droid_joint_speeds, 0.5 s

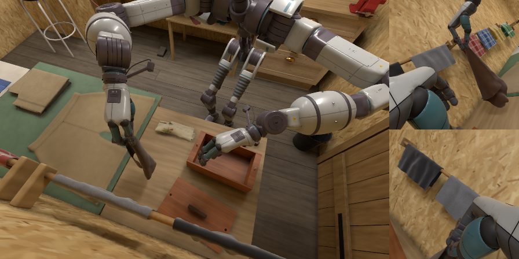R joints 119 30 -71 90 66 -55 24, 887 55 1172, 28 21 -94, 73 59 35, 0, tips 22 50 153, 31 63 155, 5 58 153. L joints 135 77 -112 123 31 -22 63, 739 269 1039, 50 -25 -83, -75 36 -56, 45, tips 21 -25 153, 30 -91 155, 6 -91 154. Torso joints 396. Camera 974 356 1690, -40 -27 -88, -59 81 2

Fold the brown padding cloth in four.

[0.01, 0.00, 0.00, 0.00, 0.01, -0.03, 0.03, 1.00, 0.000, 0.000, 0.000, 0.000, 0.000, 0.000, 0.000, 0.000, 0.000, 0.00, 0.00, 0.00, -0.01, 0.00, 0.03, -0.01, 0.62, 0.000, 0.000, 0.000, 0.000, 0.000, 0.000, 0.000, 0.000, 0.000, 0.000]
